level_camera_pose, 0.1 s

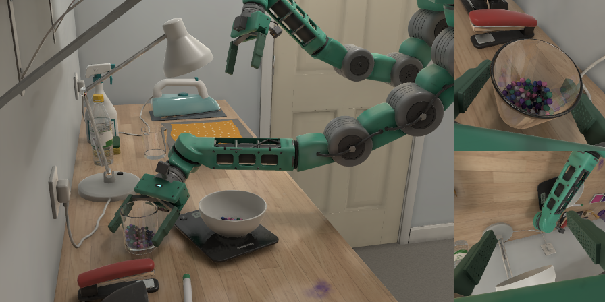R 43 263 1333, -19 85 -49, 58 -31 -76, 104. L -191 540 928, -42 45 -79, -88 -1 47, 104. Base. Camera 1494, 0 36 93, 100 -1 0
R511566583481585451558469424104 L452635482458545421412499547104 B500500500

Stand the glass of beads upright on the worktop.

L454629485
